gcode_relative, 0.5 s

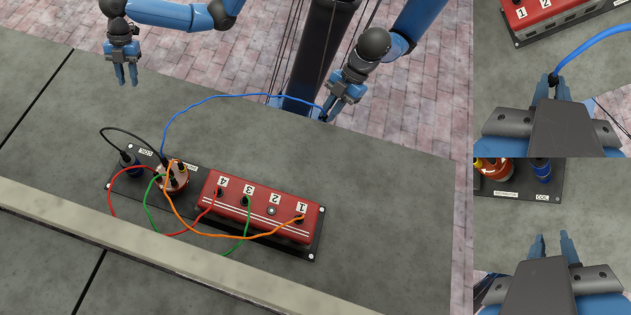R 436 -562 222, 42 10 -90, 25 -97 1, 30. L 389 60 261, 44 -17 -88, -53 -84 -10, 16. Base. Camera 929 -72 1007, -40 -10 -91, -30 95 3

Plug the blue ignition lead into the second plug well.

T2 G91 G1 X64.0 Y-44.6 Z20.1 A-12.0 B-9.0 C9.1 S0.0
